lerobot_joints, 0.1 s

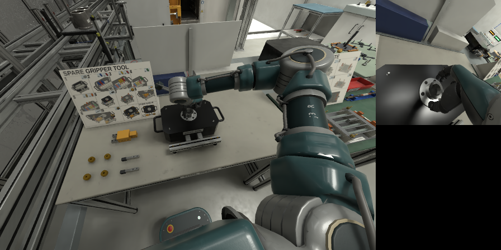R joints 101 41 -111 112 59 -90 118, 546 -158 971, 1 1 -100, 71 -70 0, 62, tips 15 8 124, 23 85 126, 6 85 126, -10 41 60, -22 40 54. Torso joints 708. Base. Head -17 52. Camera 126 -25 1422, 59 -18 -79, -29 -96 0
{"j1.pos": 101.5, "j2.pos": 40.9, "j3.pos": -111.4, "j4.pos": 111.5, "j5.pos": 59.2, "j6.pos": -89.9, "j7.pos": 118.4, "grip.pos": 65, "thumb_x.pos": 14.9, "thumb_y.pos": 7.8, "thumb_z.pos": 124.3, "index_x.pos": 23.2, "index_y.pos": 84.7, "index_z.pos": 125.6, "middle_x.pos": 6.0, "middle_y.pos": 84.8, "middle_z.pos": 125.6, "ring_x.pos": -10.3, "ring_y.pos": 40.9, "ring_z.pos": 60.2, "little_x.pos": -22.0, "little_y.pos": 40.4, "little_z.pos": 54.4, "t1.pos": 708.2, "forward.pos": 0.0, "left.pos": 0.0, "turn_left.pos": 0.0, "pan.pos": -16.9, "tilt.pos": 52.0}

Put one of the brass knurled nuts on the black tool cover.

{"j1.pos": 103.6, "j2.pos": 41.6, "j3.pos": -109.7, "j4.pos": 112.5, "j5.pos": 61.6, "j6.pos": -91.9, "j7.pos": 117.0, "grip.pos": 66, "thumb_x.pos": 14.9, "thumb_y.pos": 7.4, "thumb_z.pos": 124.3, "index_x.pos": 23.2, "index_y.pos": 85.9, "index_z.pos": 125.5, "middle_x.pos": 6.3, "middle_y.pos": 86.0, "middle_z.pos": 125.6, "ring_x.pos": -10.3, "ring_y.pos": 40.5, "ring_z.pos": 63.4, "little_x.pos": -22.0, "little_y.pos": 40.4, "little_z.pos": 57.3, "t1.pos": 708.2, "forward.pos": 0.2, "left.pos": 0.0, "turn_left.pos": 0.0, "pan.pos": -16.9, "tilt.pos": 52.0}
